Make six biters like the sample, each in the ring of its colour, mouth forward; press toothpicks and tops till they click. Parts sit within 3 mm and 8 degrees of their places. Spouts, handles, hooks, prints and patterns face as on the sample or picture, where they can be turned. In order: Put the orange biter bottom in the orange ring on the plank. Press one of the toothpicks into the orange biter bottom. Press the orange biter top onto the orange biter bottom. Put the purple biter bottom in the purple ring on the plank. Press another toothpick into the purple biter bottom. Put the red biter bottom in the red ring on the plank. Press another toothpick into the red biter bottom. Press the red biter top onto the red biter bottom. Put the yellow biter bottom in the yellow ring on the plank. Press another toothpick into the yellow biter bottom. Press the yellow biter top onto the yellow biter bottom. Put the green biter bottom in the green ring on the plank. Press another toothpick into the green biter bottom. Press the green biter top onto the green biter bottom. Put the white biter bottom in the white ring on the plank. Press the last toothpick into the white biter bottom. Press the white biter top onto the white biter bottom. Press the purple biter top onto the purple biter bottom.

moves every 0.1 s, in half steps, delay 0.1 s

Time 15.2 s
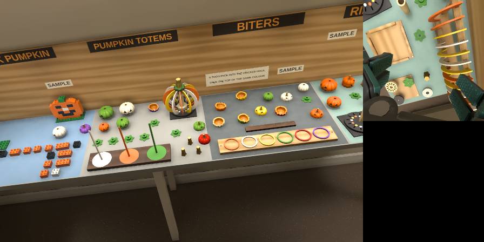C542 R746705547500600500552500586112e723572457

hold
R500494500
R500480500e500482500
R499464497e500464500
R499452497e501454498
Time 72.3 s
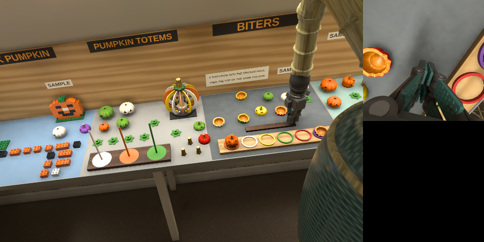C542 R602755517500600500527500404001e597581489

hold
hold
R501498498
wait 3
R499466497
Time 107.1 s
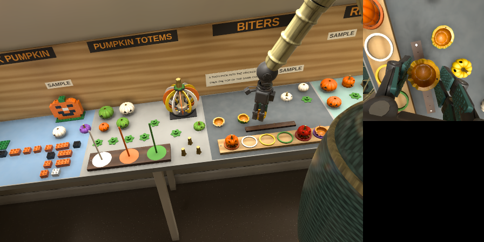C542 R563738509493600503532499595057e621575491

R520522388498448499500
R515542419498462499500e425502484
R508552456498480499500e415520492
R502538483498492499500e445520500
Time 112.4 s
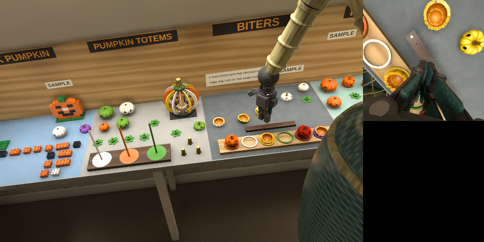C542 R565740507500600501573500568001e610572486

R490478456e488476475
R495488477
R497496494
hold
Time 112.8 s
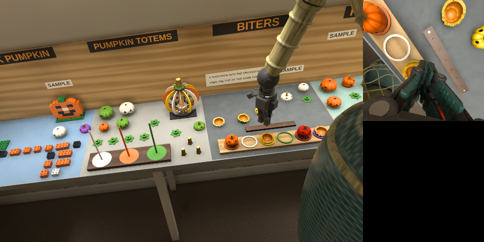C542 R564736500500600501573500568001e608569483

hold
R500520500
R501538498
R502540501
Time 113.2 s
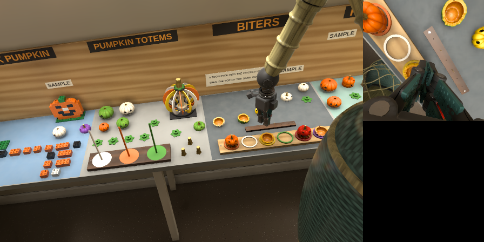C542 R564739500500600500573500568001e605571484

R500532500
R501524498
R501516498
hold
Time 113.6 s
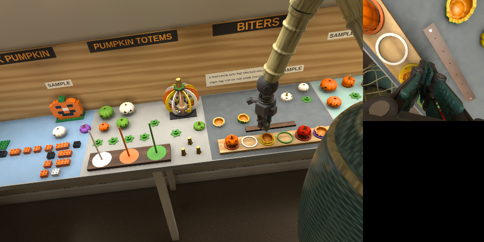C542 R564746500500600500573500568001e600575485

R500502500
hold
hold
R500506500
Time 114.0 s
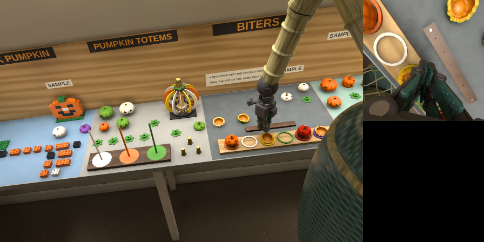C542 R564746500500600500573500568001e600575486

R500514500
R500516500
R498512499
R498508499
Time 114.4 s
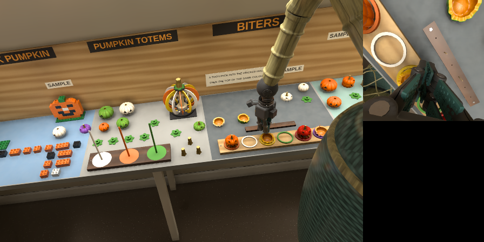C542 R564749500500600500573500568001e597578486

R500504500
hold
hold
R500496500
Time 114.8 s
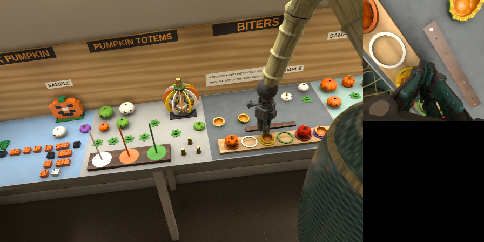C542 R564750500500600500573500568001e597578487

R500492500
R499486497
R499486497
R500490500
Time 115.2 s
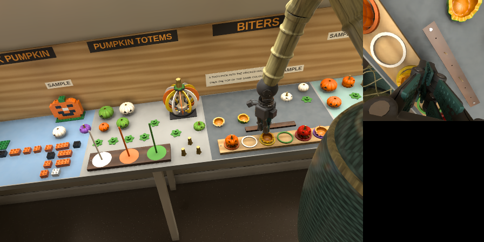C542 R564748500500600500573500568001e598576486

hold
hold
hold
R498504499
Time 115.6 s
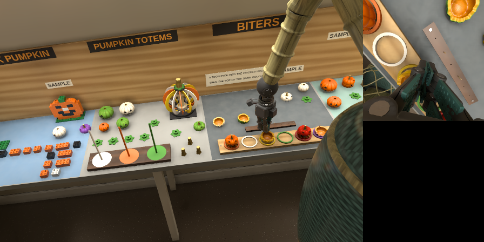C542 R564747500500600500573500568001e599576486

R498508499
R500510500
R500506500500500500510
R501502498
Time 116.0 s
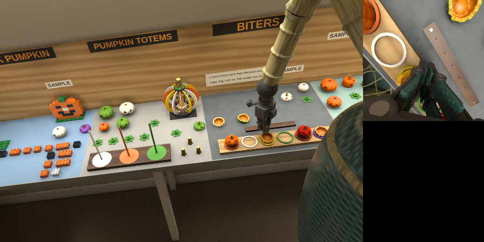C542 R564749500500600500573500568001e598577486

hold
hold
hold
hold
R500478500e522486498
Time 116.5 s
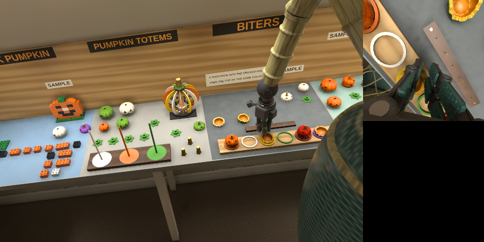C542 R564749500500600500573500568016e598577486

R500458504500500500540e543474496
R502458533e564484508
R506470567e579506527
R507486591e579522539
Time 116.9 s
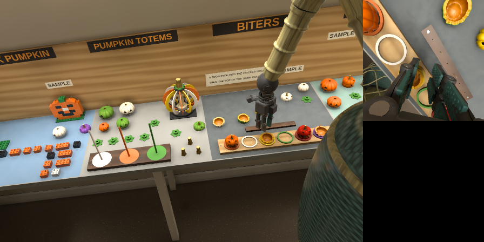C542 R564741505500600500573500568052e610574488

R508496598e568534542
R508500598e558540541
R506500597e549540536
R507504600e541544534
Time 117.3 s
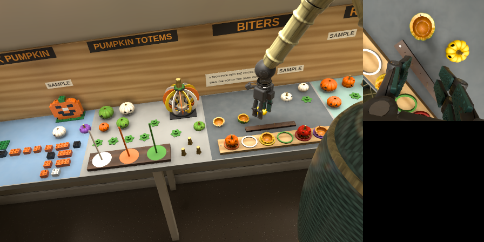C542 R566740526500600500573500568056e624583497

R507512595e530546532
R507526575e513546530
R504536548e498542524
R499524522e493526512
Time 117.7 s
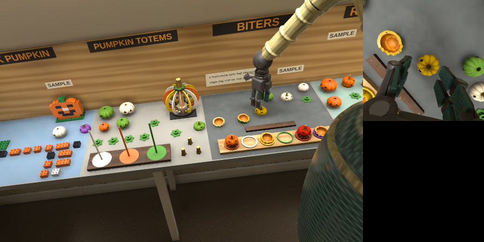C542 R567744545500600499573501568056e629593504

Re496506503
R501498498
hold
hold
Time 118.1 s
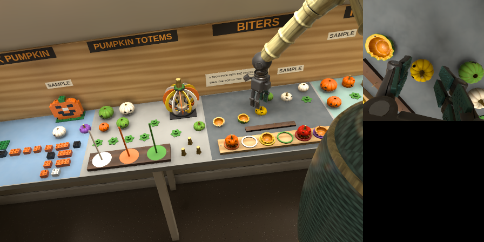C542 R568746546500600500573500568056e628594504

hold
R497516501
R496532503
R497532501
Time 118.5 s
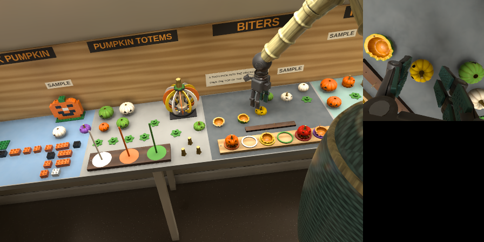C542 R567749547500600500573500568056e627597505

R500520500
R501508498
hold
hold
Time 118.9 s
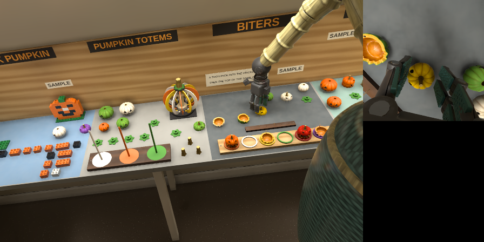C542 R567753547500600500573500568056e625598506

R497500501500500500460
R500500500500500500460
R500498500500500500460
R498498499500500500469
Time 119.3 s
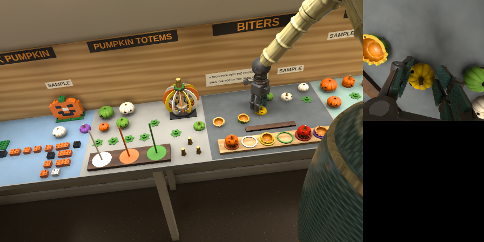C542 R567752547500600500573500568028e626598506

hold
hold
hold
hold
R500476500
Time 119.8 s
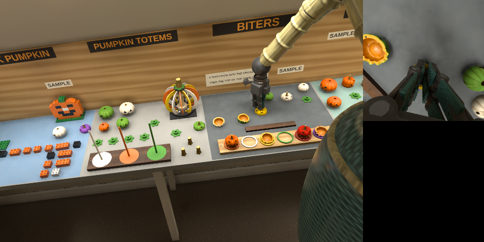C542 R567752547500600500573500568008e625598506

R499450497
R499428486500496500500e529452477
R498422471500490500500e532448472
R494436449500480500500e524448470
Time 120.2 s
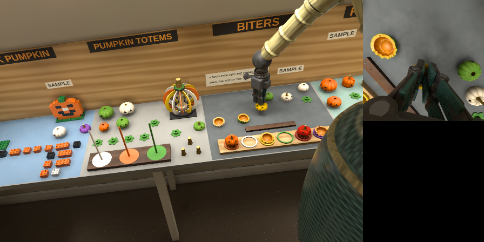C542 R567739544499600500571500571008e631589501

R493458425501472498500e513454473
R492480416501468498500e501464478
R491494413498466499500e492472482
R492500411498466499500e487476482
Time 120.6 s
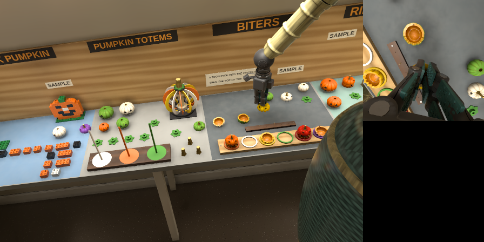C542 R565733524500600501550499587008e631580496

R491500413498466499500e485476482
R492498411497466501500
R492498411497466501500
R492500411500466500500
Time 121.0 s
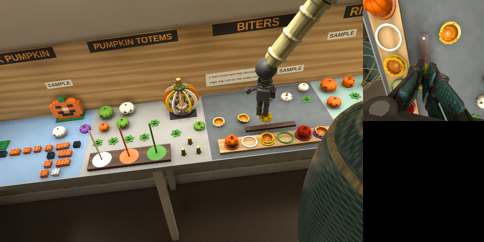C542 R564733507500600500529500596008e626575491

R492504416500468500500
R493512430498472499500e466492488
R497520448498480499500e468502496
R499516472500490500500e480504498
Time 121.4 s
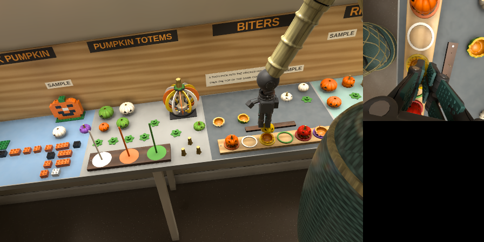C542 R563736492500600501508499600008e617572487

Re497502501
Re505502503
Re504500502
hold
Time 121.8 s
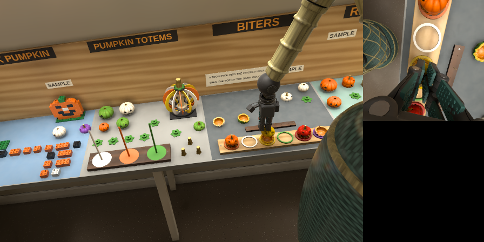C542 R563737491500600501507499600008e616572487

hold
hold
R499500502
hold
hold
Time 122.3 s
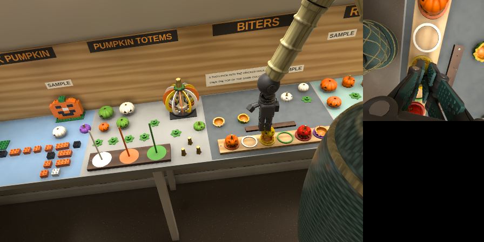C542 R562737491500600501507499600008e616572488

hold
R501506498500502500500
R501512498
R500516500500502500500
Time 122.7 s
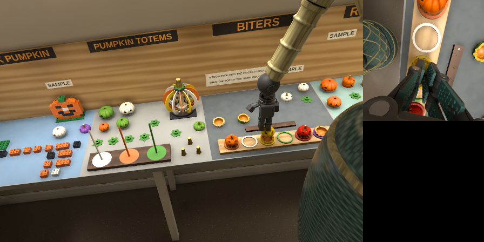C542 R563738491500600501508499600008e615573488

R500516500
R500518500
R498518499
R498520499
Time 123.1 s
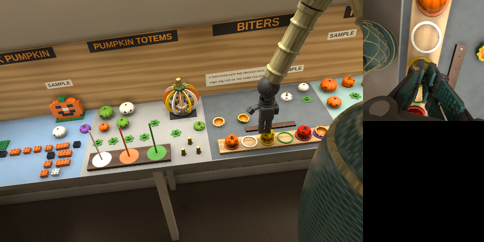C542 R563742491500600500509500600008e611575489

R501522498
R501522498
R501528498
R501528498
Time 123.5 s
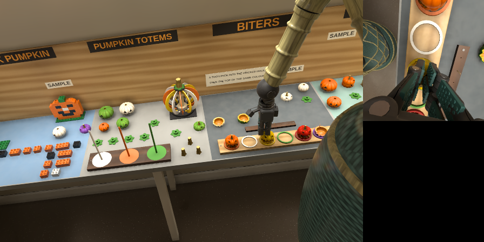C542 R562744491500600501509499600008e608576489

hold
hold
R501510498
R501494498
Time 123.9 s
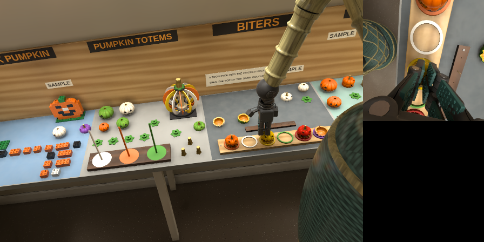C542 R562744491501600501508499600008e609576489

R503480499
R501468498
R497474496
R494488499
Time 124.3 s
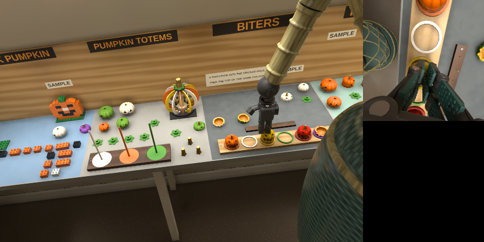C542 R562739491500600501509499600008e613573487

hold
hold
hold
hold
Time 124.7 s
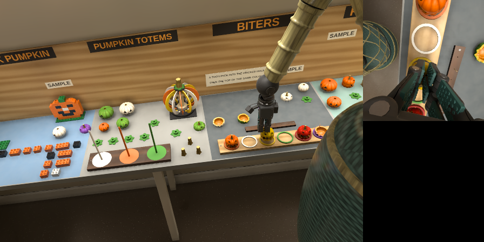C542 R562739491500600501509499600008e613573487

hold
R503514499
R504526500
R503524499
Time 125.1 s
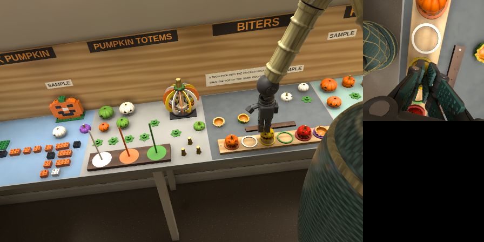C542 R562741491500600501509499600008e610574488

R500514500500500500516
R500506500
hold
hold
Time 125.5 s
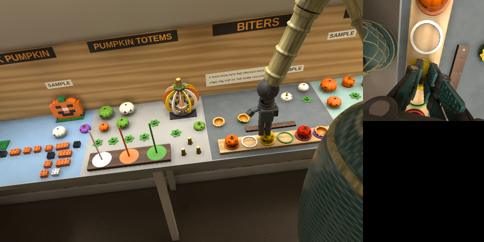C542 R562743491500600500509500600025e608575488

hold
hold
R500478500e529492502
R498460504500494500540e555486503
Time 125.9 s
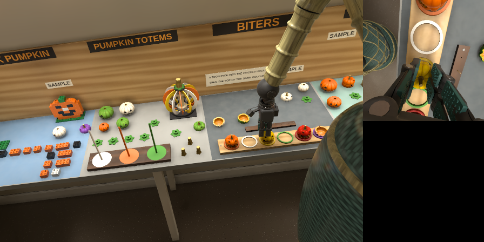C542 R562742491500600500509500600024e611574488

R487466532500468500540e573510524
R474484563500442500540
R465500585497424501537
R462506591499418502500
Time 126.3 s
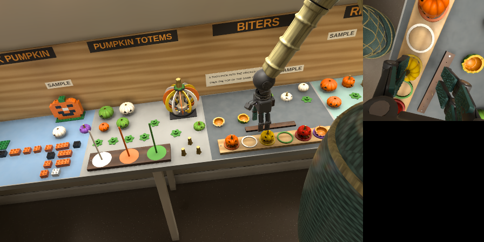C542 R557737503500600500470500596077e627582497

R463510589500416500500
R462516586502416501500e528580545
R460528590502414501500e519586545
R465540588502418501500
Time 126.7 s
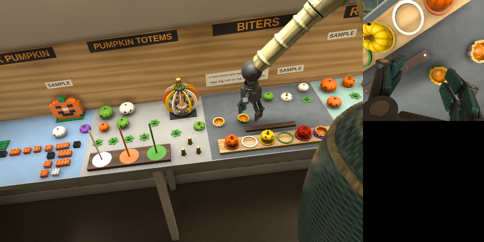C542 R549740523500600500419501559077e634600507

R476556560502444501500
R487562527502472501500
R492540507502488501500
hold
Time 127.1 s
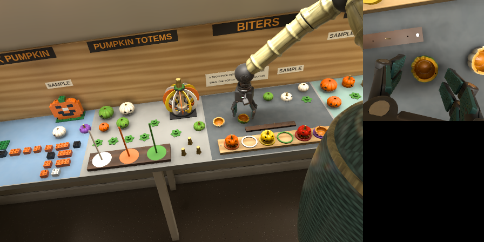C542 R546752532501600500406501534077e631612512

hold
hold
hold
hold
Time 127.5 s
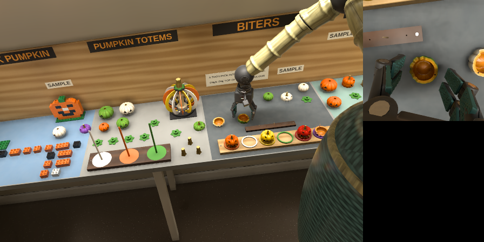C542 R546752532500600500406500534077e630611512

R499500497
hold
hold
hold
R499512497
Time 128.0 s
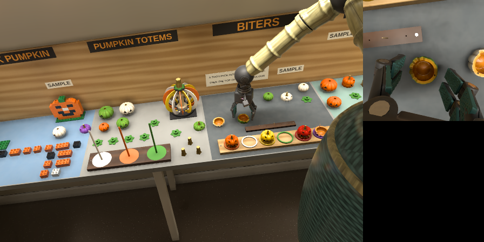C542 R546752531500600500406500534077e630611512

R500526496
R501526498
R500518500e502514505
hold
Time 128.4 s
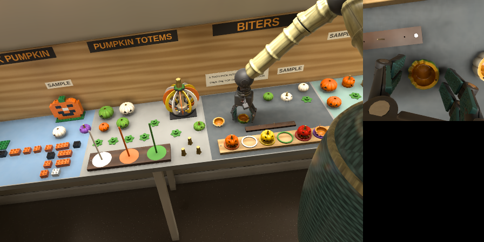C542 R546757531500600500406500534077e629614513

hold
hold
R498500499500500500475
hold
